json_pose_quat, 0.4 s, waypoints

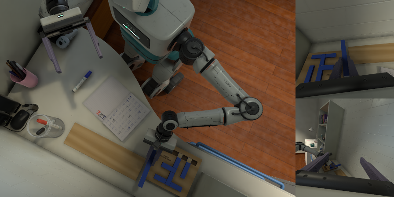R 396 22 433, 39 92 -9, 92 -39 7, 128. L 479 430 80, 66 25 -71, 36 -93 0, 21. Base. Camera 429 350 1104, -14 -12 -98, -69 72 1
{"right": {"position": [0.396, 0.022, 0.433], "rotation": [0.352, -0.602, -0.426, -0.576], "gripper": 0.128}, "left": {"position": [0.479, 0.430, 0.080], "rotation": [0.069, -0.909, -0.170, -0.375], "gripper": 0.021}, "base": [0.000, 0.000, 0.000]}

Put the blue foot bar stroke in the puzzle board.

{"left": {"position": [0.449, 0.447, 0.081], "rotation": [0.150, -0.851, -0.363, -0.350], "gripper": 0.000}}
